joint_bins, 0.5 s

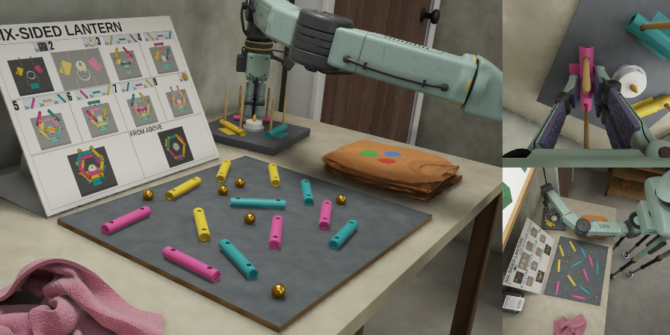R joints -9 98 92 68 82 92 97, 799 -272 39, 0 0 -100, -40 92 0, 20. Torso joints 601. Base. Camera 312 1091 415, 31 -89 -33, -93 -36 8

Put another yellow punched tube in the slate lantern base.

128 131 126 127 126 131 129 54 128 128 128 128
